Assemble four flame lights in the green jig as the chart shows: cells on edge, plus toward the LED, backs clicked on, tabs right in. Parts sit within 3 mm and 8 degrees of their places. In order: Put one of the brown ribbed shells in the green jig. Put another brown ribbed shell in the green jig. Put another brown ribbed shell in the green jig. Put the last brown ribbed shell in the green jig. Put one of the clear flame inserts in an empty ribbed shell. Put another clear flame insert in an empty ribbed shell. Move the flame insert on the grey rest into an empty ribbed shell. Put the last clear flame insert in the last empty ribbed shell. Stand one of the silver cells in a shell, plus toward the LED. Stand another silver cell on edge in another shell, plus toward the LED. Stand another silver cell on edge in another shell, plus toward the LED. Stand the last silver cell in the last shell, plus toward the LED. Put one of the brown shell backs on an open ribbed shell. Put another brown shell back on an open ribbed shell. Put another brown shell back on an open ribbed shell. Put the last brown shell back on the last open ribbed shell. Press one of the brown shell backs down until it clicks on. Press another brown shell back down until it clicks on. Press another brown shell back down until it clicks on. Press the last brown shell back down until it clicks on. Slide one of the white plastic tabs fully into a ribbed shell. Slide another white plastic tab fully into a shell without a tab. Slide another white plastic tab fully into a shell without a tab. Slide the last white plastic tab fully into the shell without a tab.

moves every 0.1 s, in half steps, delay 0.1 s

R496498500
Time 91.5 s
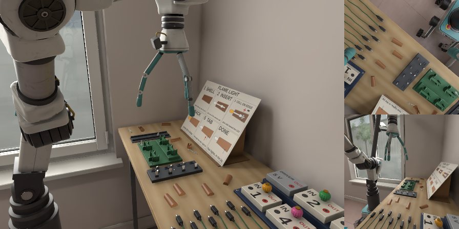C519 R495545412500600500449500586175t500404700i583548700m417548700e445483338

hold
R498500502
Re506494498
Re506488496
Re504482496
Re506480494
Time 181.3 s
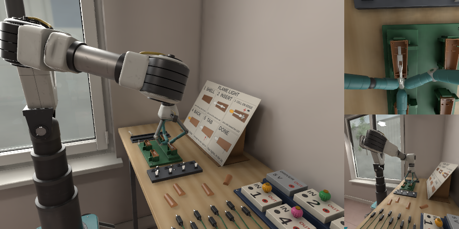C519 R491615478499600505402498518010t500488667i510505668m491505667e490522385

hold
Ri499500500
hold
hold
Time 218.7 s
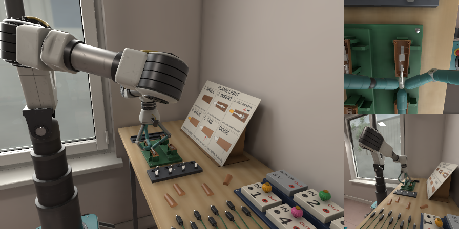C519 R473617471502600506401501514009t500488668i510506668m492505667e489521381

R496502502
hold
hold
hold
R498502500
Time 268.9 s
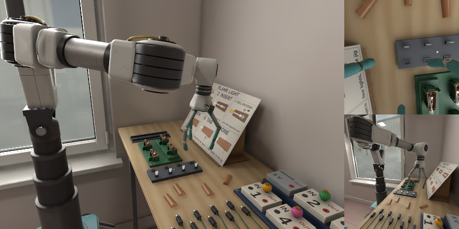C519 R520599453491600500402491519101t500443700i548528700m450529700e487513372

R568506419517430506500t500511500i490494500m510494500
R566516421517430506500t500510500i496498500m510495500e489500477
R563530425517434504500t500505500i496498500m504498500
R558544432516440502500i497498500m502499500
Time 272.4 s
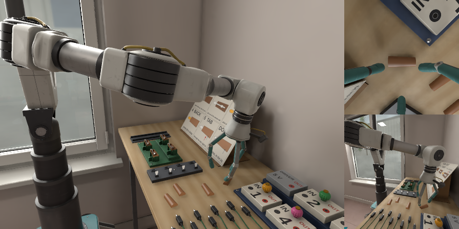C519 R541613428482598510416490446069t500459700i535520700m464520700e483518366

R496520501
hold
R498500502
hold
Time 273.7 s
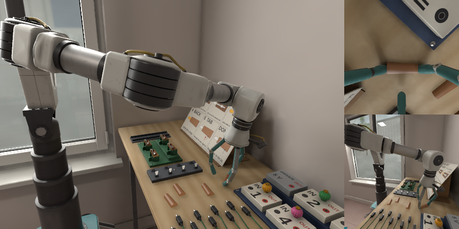C519 R541617428482598510416490446056t500466700i531520700m473516699e484520367

R489450507498512500500i495493499
R478426519496530499500
R464414533491548495500e492462473
R451418545489566495500e488462469
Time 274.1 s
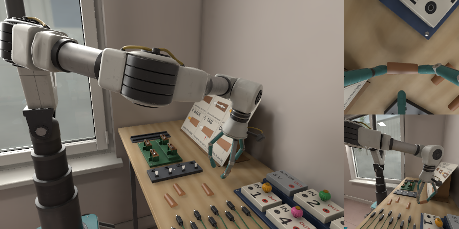C519 R539609430483598510411489456054t500466700i531520700m475515699e483518365

R442430550489578495500
R438456554489586495500
R435478557491590495500
R435490561493592495500
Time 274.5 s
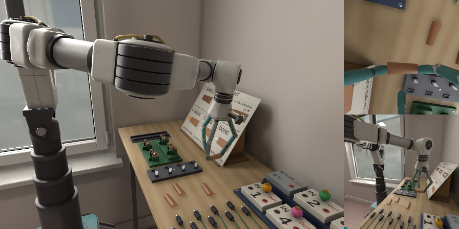C519 R530598439492599509400491501054t500466700i531520700m475515699e481512360

R433496561495594495500e500504500
R433496561497594494500e502504504
R433498561499594494500
R433498561503594494500
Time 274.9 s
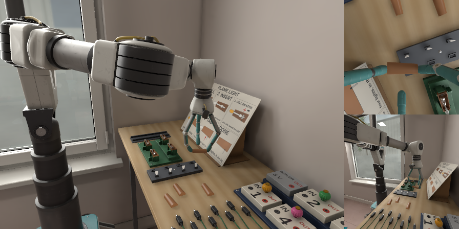C519 R520598449501600508416496554054t500466700i531520700m475515699e481513360

R433500559505594493500
R435498559507594493500
R435498559509594493500i496492499
R437498559511590493500e513524535
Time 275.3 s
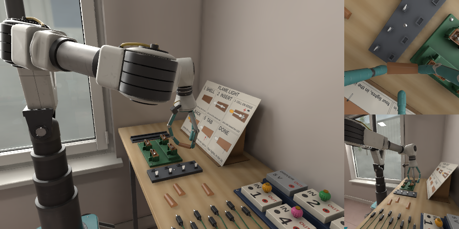C519 R509598459510599508457497590054t500466700i531520700m475515699e482516364

R440498554511586494500
R449498545511572494500
R462498533510554497500
R477498521506532497500
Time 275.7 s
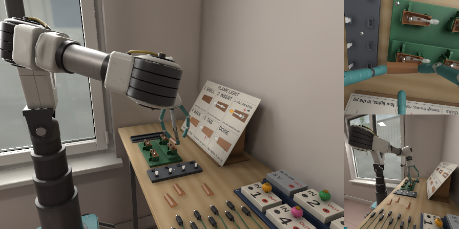C519 R500598468518598508504491600054t500466700i532519700m475515699e485520371

hold
hold
hold
hold
R498516498
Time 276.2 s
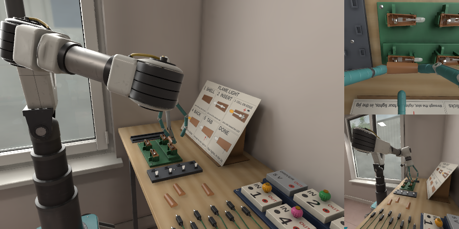C519 R499598470519598508514489598054t500466700i532519700m475515699e486522373

R498532496500502498500
R498536496
R496526501
hold
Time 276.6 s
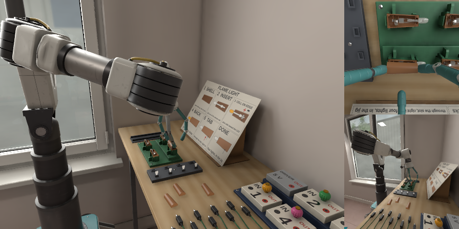C519 R499603469520598508515489598054t500466700i532519700m475515699e485525373

R498504502
R498500500
hold
hold
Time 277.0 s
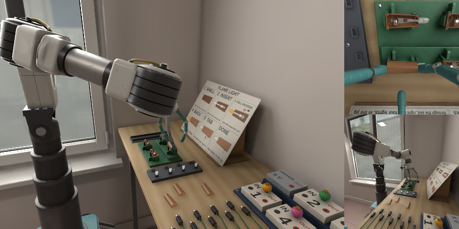C519 R499604469520598508515489598054t500466700i532519700m475515699e485526373

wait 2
Rt500503500i497497499
Rt500500501i500500501
Rt500499500i501500500m499501500
Rt500498499i502500500m498501500
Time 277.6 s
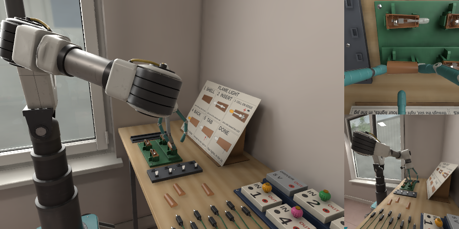C519 R499604469520598508515489598055t500465700i532520700m475515699e485526373

Rt500498499i502501499m497502500
Rt500497500i502501500m497502500
Rt500493500i506503500m491505500
Rt500494500i504501500m491505501
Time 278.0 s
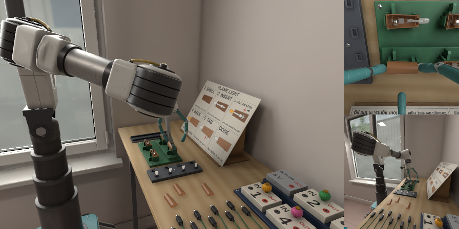C519 R499604469520598508515489598062t500462700i535521700m471517699e485526373

Ri501500500
hold
R498486502
R498468502
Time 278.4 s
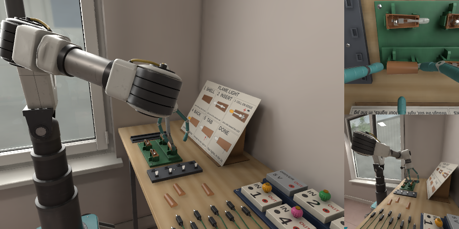C519 R499604469520598508515489598073t500457700i537522700m464521700e485526373

R498462502
R496472501
hold
hold
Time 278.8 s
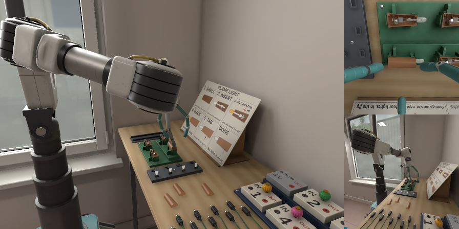C519 R499599469520598508515489598073t500457700i537522700m464521700e485524373

hold
B499501500
B492500500
B479499500
B464497500
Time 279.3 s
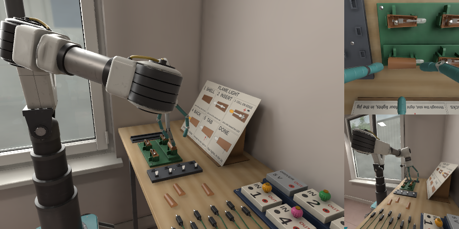C519 R498599469520598507515490598073t500457700i537522700m464521700e484524372

B452496500
R496496499 B444495500
B442496499
B444496499
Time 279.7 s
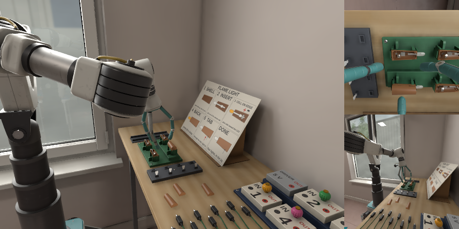C519 R480599461520598508515489598073t500457700i537522700m464521700e467523364

B451496500
B461497500
B474498500
hold
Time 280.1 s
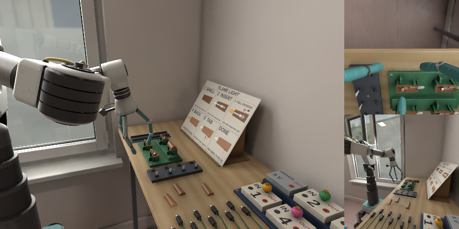C519 R460599451520598508515489598073t500457700i537522700m464521700e447524355

hold
hold
hold
hold
